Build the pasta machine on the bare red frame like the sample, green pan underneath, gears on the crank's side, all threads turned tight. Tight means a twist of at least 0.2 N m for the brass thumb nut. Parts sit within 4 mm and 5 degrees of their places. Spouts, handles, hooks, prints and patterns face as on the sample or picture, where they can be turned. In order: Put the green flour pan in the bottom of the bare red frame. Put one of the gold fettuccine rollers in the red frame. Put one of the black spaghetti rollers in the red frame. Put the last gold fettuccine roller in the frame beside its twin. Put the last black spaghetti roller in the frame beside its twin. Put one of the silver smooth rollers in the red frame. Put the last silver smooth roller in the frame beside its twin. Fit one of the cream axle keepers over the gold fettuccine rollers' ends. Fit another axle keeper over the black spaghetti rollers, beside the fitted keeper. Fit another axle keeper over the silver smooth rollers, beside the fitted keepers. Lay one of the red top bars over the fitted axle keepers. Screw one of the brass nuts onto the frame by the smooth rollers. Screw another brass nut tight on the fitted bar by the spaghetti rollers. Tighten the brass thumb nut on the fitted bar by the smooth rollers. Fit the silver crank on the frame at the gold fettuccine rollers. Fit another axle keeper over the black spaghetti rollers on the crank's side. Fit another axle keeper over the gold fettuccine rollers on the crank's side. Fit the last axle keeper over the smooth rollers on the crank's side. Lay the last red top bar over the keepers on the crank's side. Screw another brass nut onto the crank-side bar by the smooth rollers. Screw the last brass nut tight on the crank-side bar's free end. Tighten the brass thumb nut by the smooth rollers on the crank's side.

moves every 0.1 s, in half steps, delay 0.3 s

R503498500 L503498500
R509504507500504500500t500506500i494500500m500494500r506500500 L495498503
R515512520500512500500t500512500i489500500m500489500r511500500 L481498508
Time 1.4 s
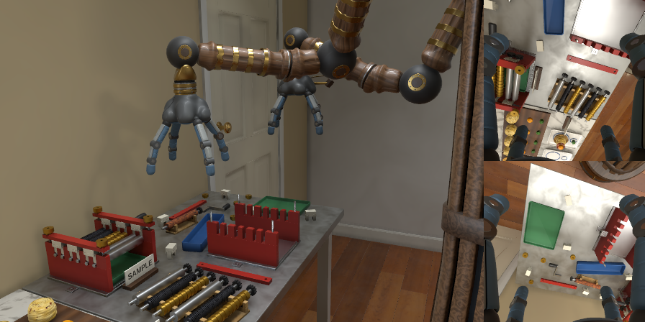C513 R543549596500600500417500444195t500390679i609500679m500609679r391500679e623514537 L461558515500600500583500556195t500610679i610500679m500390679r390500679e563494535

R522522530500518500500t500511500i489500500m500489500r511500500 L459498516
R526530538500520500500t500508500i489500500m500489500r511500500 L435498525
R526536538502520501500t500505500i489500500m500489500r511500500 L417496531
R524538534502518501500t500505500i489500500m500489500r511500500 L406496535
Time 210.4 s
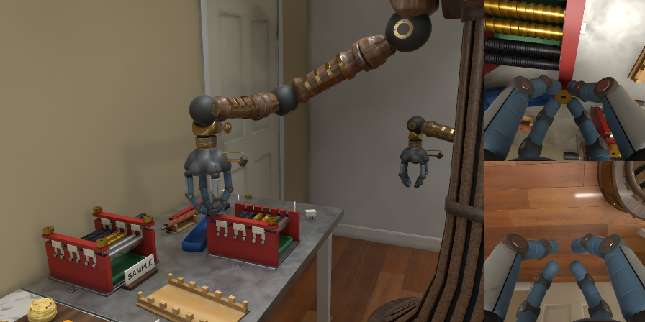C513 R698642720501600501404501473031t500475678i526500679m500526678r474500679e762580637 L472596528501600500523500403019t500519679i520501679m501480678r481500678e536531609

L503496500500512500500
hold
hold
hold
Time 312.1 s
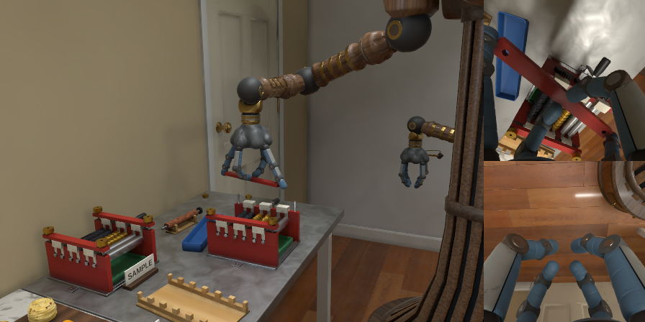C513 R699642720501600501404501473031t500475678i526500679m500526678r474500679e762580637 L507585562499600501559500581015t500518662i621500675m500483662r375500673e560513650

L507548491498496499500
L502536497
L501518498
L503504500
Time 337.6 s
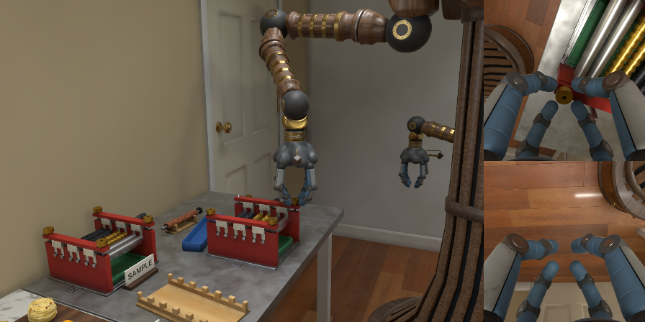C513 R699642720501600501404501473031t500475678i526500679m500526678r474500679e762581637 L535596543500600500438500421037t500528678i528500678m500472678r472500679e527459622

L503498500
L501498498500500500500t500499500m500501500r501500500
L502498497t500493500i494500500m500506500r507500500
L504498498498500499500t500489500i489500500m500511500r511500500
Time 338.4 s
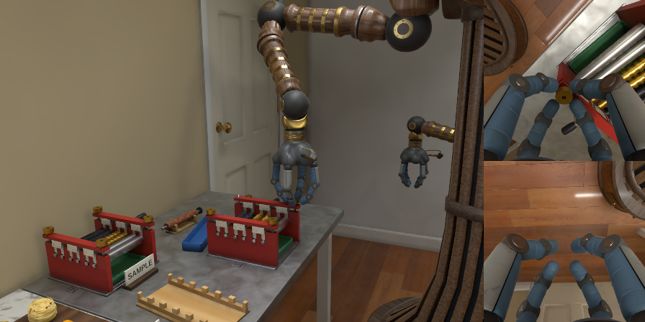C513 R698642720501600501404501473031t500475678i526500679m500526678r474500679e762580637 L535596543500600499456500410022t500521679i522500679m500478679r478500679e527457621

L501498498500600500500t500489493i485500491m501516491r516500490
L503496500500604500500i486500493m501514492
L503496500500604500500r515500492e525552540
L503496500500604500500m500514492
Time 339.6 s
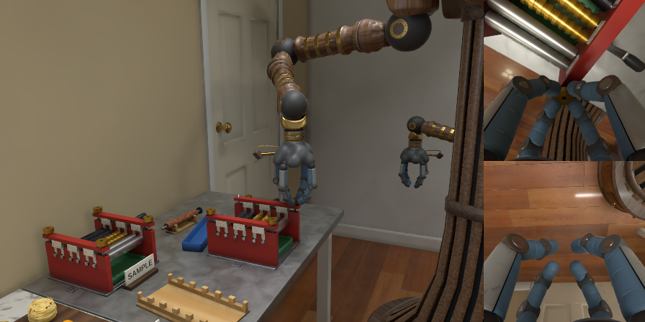C513 R698642720501600501404501473031t500475678i526500679m500526678r474500679e762581637 L535596543501600499437501578020t500519677i520500677m500480677r480500678e542492641

L503496500503604500500
L501496498501604498500i487501493e536564506
L501496498500604500500
L501496498502604501500
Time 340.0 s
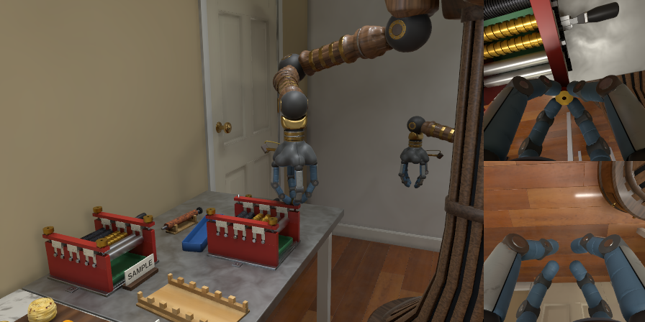C513 R699642720501600501404501473031t500475678i526500679m500526678r474500679e762581637 L535596543500600499512501599020t500519677i520500677m500480677r480500678e550508644

L501496498502604501500e539570495
L501496498500604500500
L501496498500604500500
L501496498501604498500e545570482
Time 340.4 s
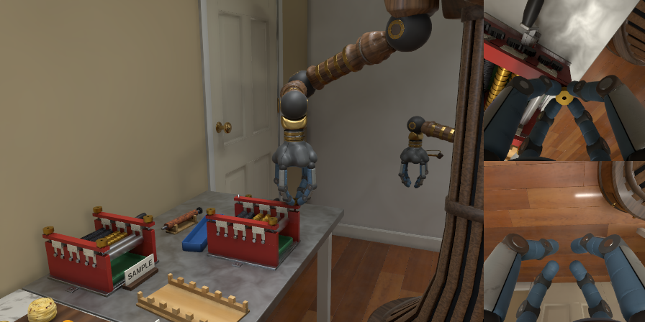C513 R699642720501600501404501473031t500475678i526500679m500526678r474500679e762581637 L535596543501600500580500561020t500519677i520500677m499480677r480500678e559523644

L501496498503602500500
L501496498502602501500
L503494500500604500500e552572467
L503496500500604500500
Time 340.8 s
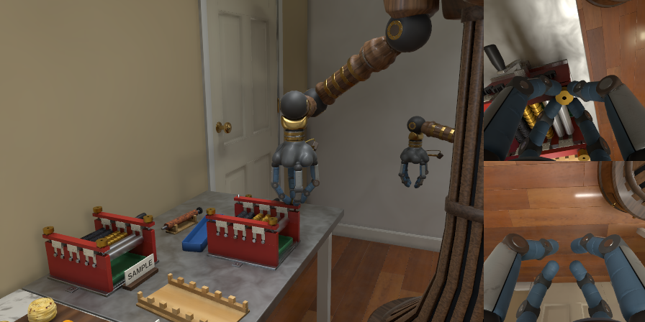C513 R699642720501600501404501473031t500475678i526500679m500526678r474500679e762581637 L535596543501600499599499485020t500520677i520500677m499480677r480500678e569540640

L501496498503604500500e550570453
L501494498503602500500
L503496500502568501500
hold
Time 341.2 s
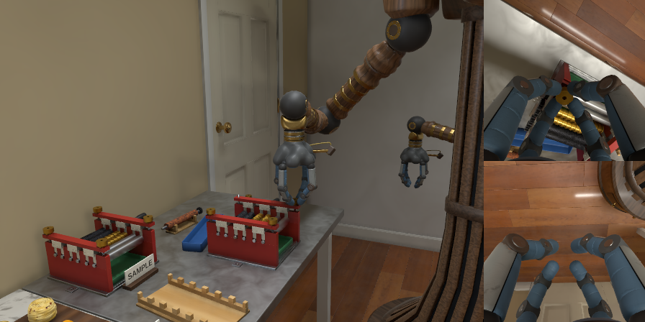C513 R698642720501600501404501473031t500475678i526500679m500526678r474500679e762581637 L535596543501600499558499419020t500520678i520500677m499480677r480500678e581556631

L503494500502502501500
hold
Lt500491495i489501494m500511494r513499493
L501494498500500500500t500496498i495500498m500505498r506500497e490490510
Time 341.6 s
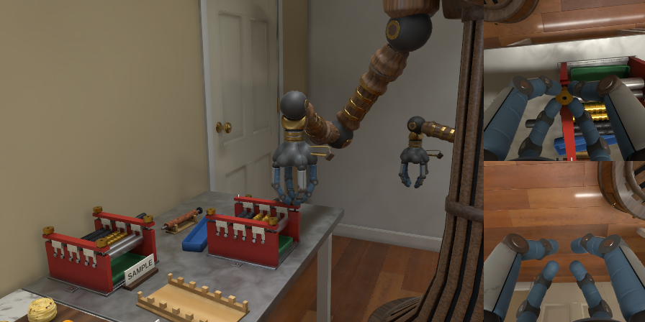C513 R699642720501600501404501473031t500475678i526500679m500526678r474500679e762580637 L535596543500600499521499402020t500520678i520500677m500480677r480500678e586563626

L501496498500498500500t500501500i501500500m500499500r499500500e481480518
L503496500500480500500e467458535
L503496500500458500500t500502500i502500500m500498500r498500500
L501498498500448500500t500502500i502500500m500498500r498500500e468454534
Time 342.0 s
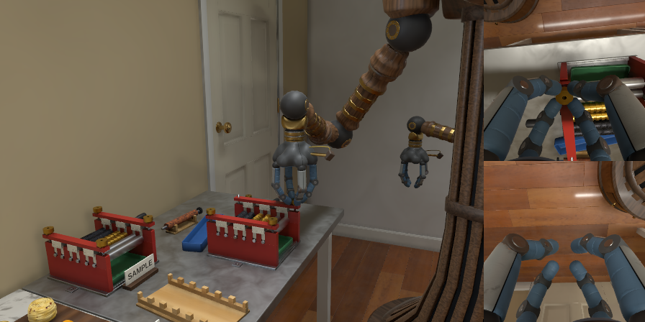C513 R698642720501600501404501473031t500475678i526500679m500526678r474500679e762581637 L535596543500600500521500402021t500520678i520500678m500480678r480500678e584561628

L501500498498442499500t500503500i504500500m500496500r496500500
L501498498498424499500t500503500i503500500
L501498498500404500500i503500500r497500500e452428538
L501498498500398500500t500502500i503500501m500497501r498500500
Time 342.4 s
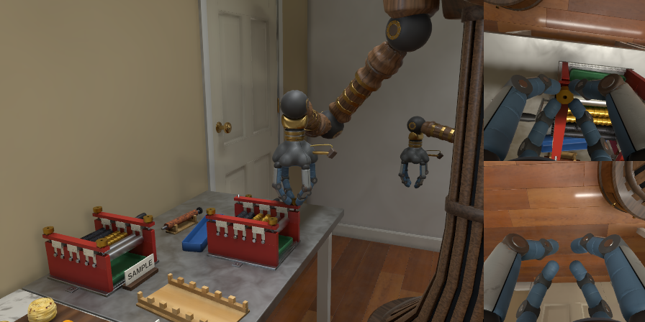C513 R699642720501600501404501473031t500475678i526500679m500526678r474500679e762580637 L535596543500600500550500414026t500523678i522500678m500477678r477500678e577550635

L501500498498396499500t500502500r498500500e452422531
L501500498498396499500t500502501i502500501
L501498498497398500500m500498501e458424518
L501498498497406500500
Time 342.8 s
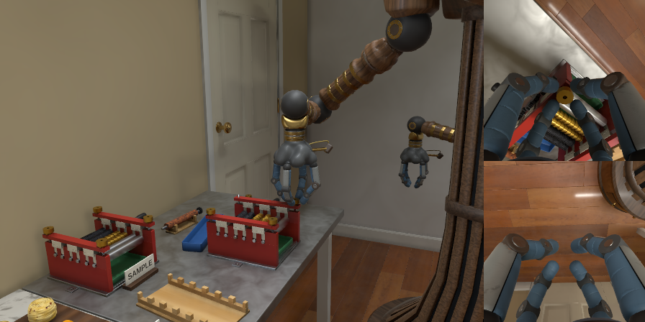C513 R699642720501600501404501473031t500475678i526500679m500526678r474500679e762580637 L535596543500600500595500468032t500526678i526500678m500474678r473500678e565534642

L501498498500414500500
L501498498500412500500e476456504
L501498498500404500500
L501498498500398500500
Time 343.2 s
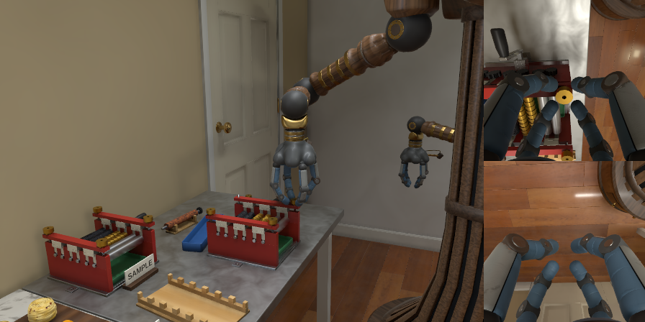C513 R699642720501600501404501473031t500475678i526500679m500526678r474500679e762580637 L535596543500600500591500542036t500528679i527500679m500472679r472500678e556519644

L501498498498396499500e464428500
L500500500498396499500i501500500
L501498498499396502500e469432494
L501498498499396502500
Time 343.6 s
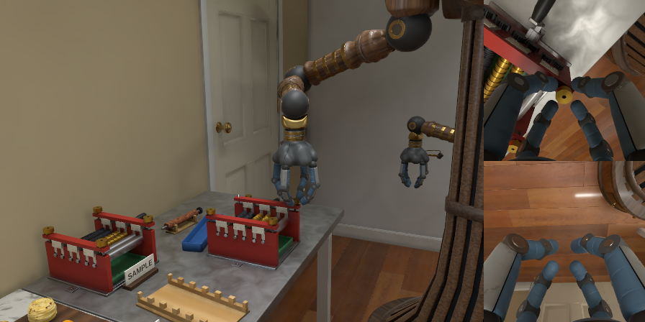C513 R699642720501600501404501473031t500475678i526500679m500526678r474500679e762580637 L535596543500600500538500593036t500528679i527500679m500472679r472500678e549506644

L503498500500398500500e470432486
L503498500500398500500
L501498498500396500500
L501498498498396499500e475436477
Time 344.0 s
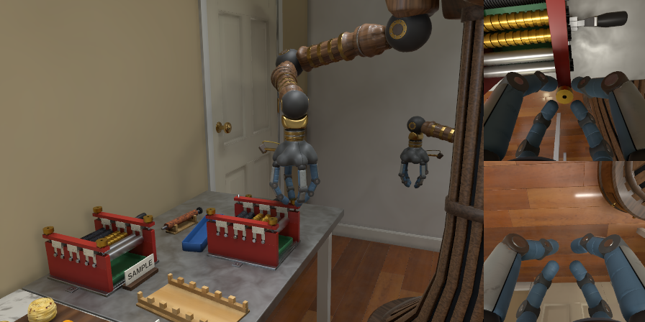C513 R699642720501600501404501473031t500475678i526500679m500526678r474500679e762581637 L535596543500600500460500591036t500528679i528500679m500472679r472500678e541491641

L500498500498396499500
L500498500500396500500e475436470
L501498498499396502500
L501498498500396500500e479442468
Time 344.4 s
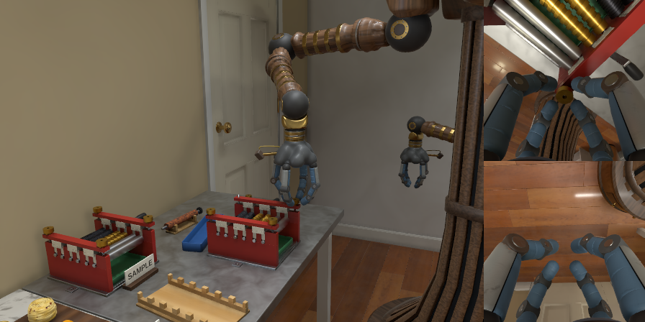C513 R699642720501600501404501473031t500475678i526500679m500526678r474500679e762581637 L535596543501600500406501535036t500528679i528500679m500472679r472500678e535478635

L503498500500398500500e480442464
L501498498498398499500
L503498500498396499500e484444459
L503498500500420500500
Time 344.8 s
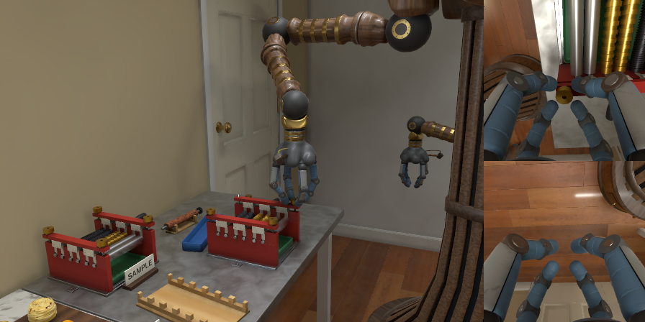C513 R698642720501600501404501473031t500475678i526500679m500526678r474500679e762581637 L535596543500600500410500457036t500528679i528500679m500472679r472500678e529465627

L501498498500462500500
hold
L502498501
hold
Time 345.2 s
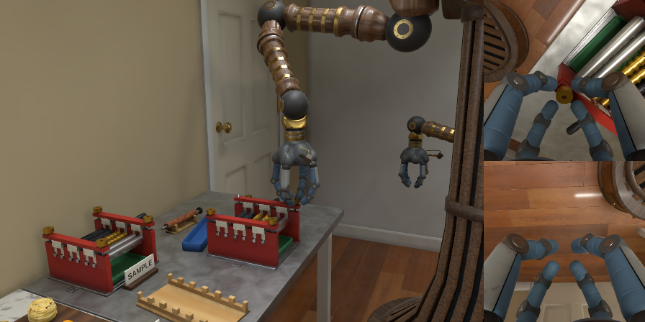C513 R699642720501600501404501473031t500475678i526500679m500526678r474500679e762581637 L535596543500600500455500411036t500528679i528500679m500472679r472500678e526456620

hold
Lt500497500i498500500m500503500r502500500
L501498498500500503500t500491500i492500500m500509500r507500500
Lt500487500i489500500m500512500r511500500
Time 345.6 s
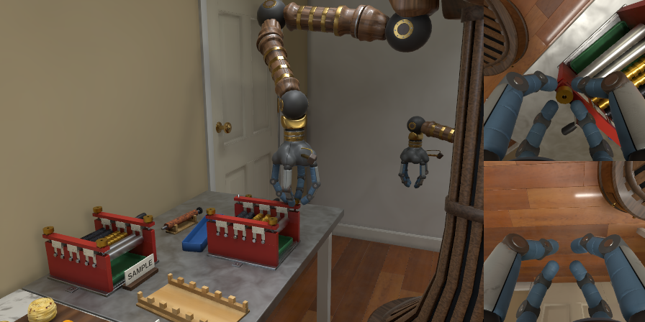C513 R698642720501600501404501473031t500475678i526500679m500526678r474500679e762581637 L535596543501600500456500410036t500528679i528500679m500472679r472500678e527456620

L503498500500508500500t500494500i488500500m500511500r511500500
L503500500500546500500t500500499i494500500m500502499r505500500
L503500500500584500500t500494497i495500497m501507496r504500497e516544535
L501502498500602500500t500489495i489500493m501513492r510499493
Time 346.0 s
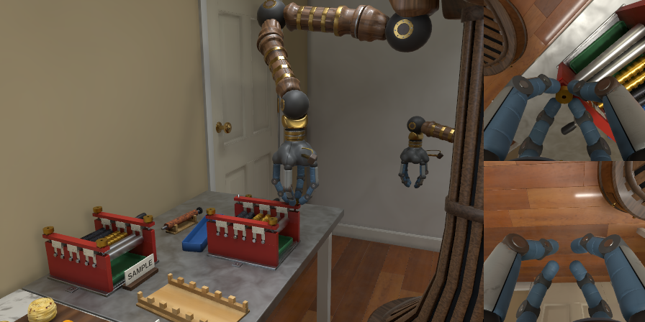C513 R698642720501600501404501473031t500475678i526500679m500526678r474500679e762581637 L535596543500600500454500411021t500520681i521500680m499479681r480500680e527456620

L501502498500606500500t500484492i483500489m501519489r517499489
L503498500500604500500i482501489m501520489r518499490e525556543
L503498500500604500500
L503498500502604501500
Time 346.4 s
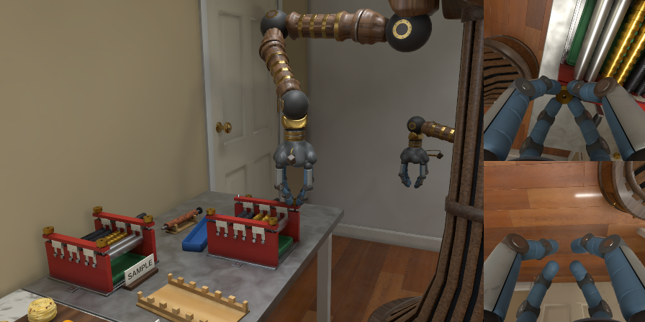C513 R698642720501600501404501473031t500475678i526500679m500526678r474500679e762581637 L535596543500600500407500463019t500519679i520500679m499480680r480500679e531468629

L503498500502604501500e526560531
L504498498500604500500
L504498498500604500500e530560526
L502498497500604500500
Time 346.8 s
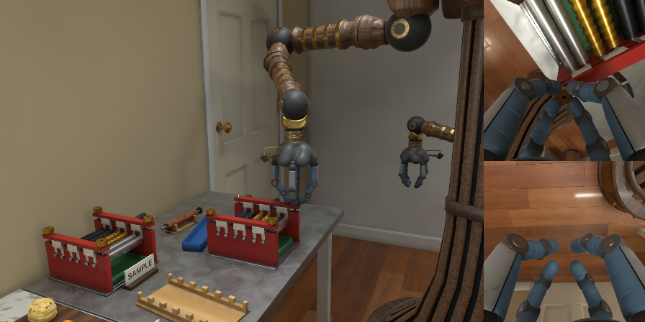C513 R699642720501600501404501473031t500475678i526500679m500526678r474500679e762581637 L535596543500600500409500541019t500519679i520500679m499480679r481500678e536481637

L501498498502604501500
L501498498502604501500e533566516
L502498497499604502500
L501498498499604502500e540566514
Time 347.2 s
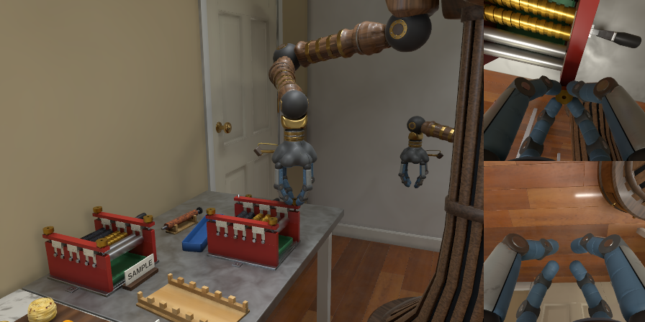C513 R698642720501600501404501473031t500475678i526500679m500526678r474500679e762580637 L535596544500600500466500594019t500519679i519500679m499480680r480500678e543496642

L501498498500604500500
L501498498500604500500
L501498498502604501500e540570498
L501498498502604501500
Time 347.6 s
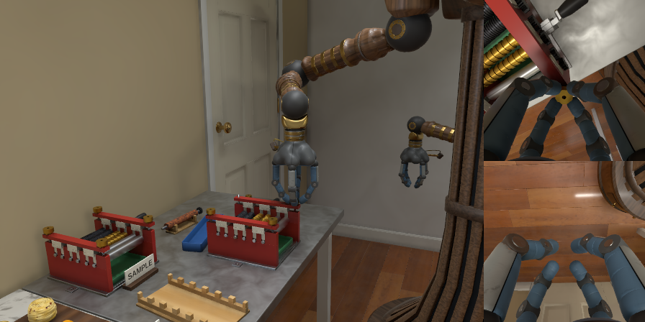C513 R699642720501600501404501473031t500475678i526500679m500526678r474500679e762581637 L535596543500600499553500585019t500519679i519500679m499480679r480500679e552511645

L501498498500604500500i483502490m502520489r517498490e543570491
L501498498500604500500
L501498498500604500500
L501498498502604501500e548574474
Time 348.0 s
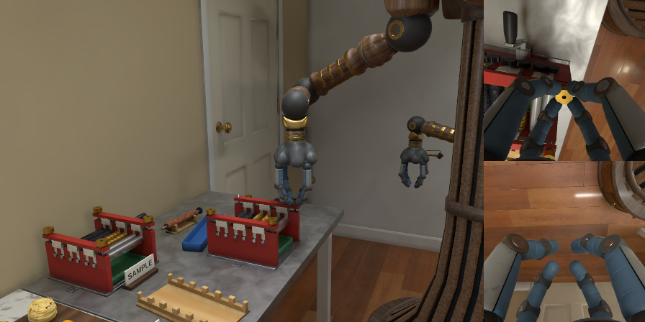C513 R699642720501600501404501473031t500475678i526500679m500526678r474500679e762581637 L535596543500600500595500530019t500519679i519500679m499480680r480500679e562528644

L501498498502604501500
L500498500500604500500e551572464
L500498500500604500500
L501498498502604501500e551570451
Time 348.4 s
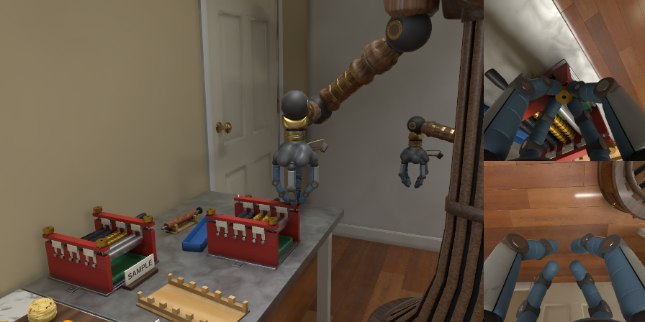C513 R699642720501600501404501473031t500475678i526500679m500526678r474500679e762581637 L535596543500600500588500452019t500519679i520500679m500480679r481500678e573545638

L503498500502596501500
L503498500502560501500
hold
hold
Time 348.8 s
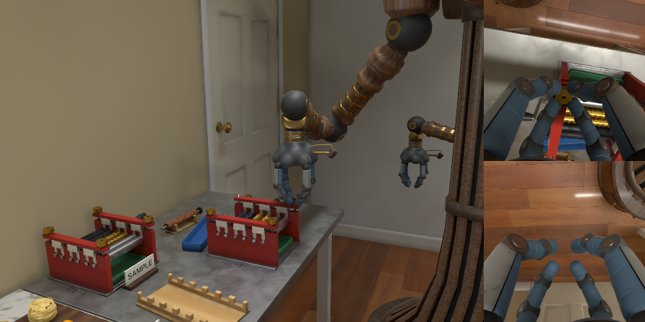C513 R699642720501600501404501473031t500475678i526500679m500526678r474500679e762580637 L535596543500600499529500404019t500519679i520501679m500480679r481500678e585561627

L502496501500498500500
hold
L501498498500500500500
hold
